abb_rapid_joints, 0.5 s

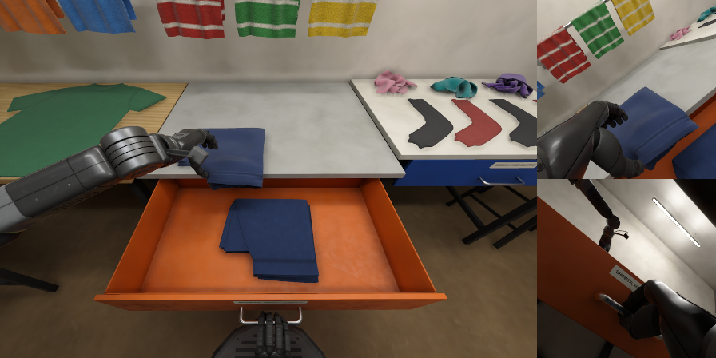R joints 3 15 -93 87 -113 -100 105, 214 8 40, 95 -1 -32, 32 0 95, 0, tips 16 42 123, 22 49 124, 5 46 122, -12 50 121, -27 57 109. L joints 77 55 -66 121 41 -65 60, 547 166 270, 27 -15 -95, -94 15 -30, 75, tips 15 -2 124, 21 -92 125, 4 -91 125, -13 -92 121, -27 -93 108. Torso joints 192. Base. Head 0 40. Camera 151 1 642, 66 0 -75, 0 -100 0
T_ROB_R: MoveAbsJ [3.0,14.9,-92.7,87.0,-112.9,-99.8,104.9], vmax, fine, tool0;
T_ROB_R: g_MoveTo 0.0;
T_ROB_R: Set_thumb [15.5,42.0,123.1];
T_ROB_R: Set_index [22.4,49.4,124.2];
T_ROB_R: Set_middle [4.9,45.9,122.4];
T_ROB_R: Set_ring [-12.4,49.8,120.7];
T_ROB_R: Set_little [-26.8,57.1,108.8];
T_ROB_L: MoveAbsJ [77.1,55.0,-66.0,121.1,41.1,-64.9,60.0], vmax, fine, tool0;
T_ROB_L: g_MoveTo 74.6;
T_ROB_L: Set_thumb [15.2,-2.0,124.2];
T_ROB_L: Set_index [20.9,-91.8,125.2];
T_ROB_L: Set_middle [4.0,-91.3,124.8];
T_ROB_L: Set_ring [-12.5,-92.4,121.5];
T_ROB_L: Set_little [-27.5,-93.2,107.8];
Set_torso [192.1];
Set_base [0.0,0.0,0.0];
Set_head [0.1,40.2];

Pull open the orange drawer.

T_ROB_R: MoveAbsJ [1.1,14.5,-91.7,86.6,-114.8,-99.7,105.5], vmax, fine, tool0;
T_ROB_R: Set_thumb [20.5,74.0,106.1];
T_ROB_R: Set_index [19.1,33.4,116.1];
T_ROB_R: Set_middle [4.3,40.7,119.6];
T_ROB_R: Set_ring [-12.0,47.0,119.3];
T_ROB_R: Set_little [-24.6,52.0,107.1];
T_ROB_L: MoveAbsJ [77.1,55.1,-66.0,121.1,41.1,-64.9,60.1], vmax, fine, tool0;
T_ROB_L: Set_thumb [15.3,-1.8,124.2];
T_ROB_L: Set_index [20.8,-91.7,125.0];
T_ROB_L: Set_middle [4.0,-91.5,124.8];
T_ROB_L: Set_ring [-12.4,-91.7,121.4];
T_ROB_L: Set_little [-27.3,-93.3,107.9];
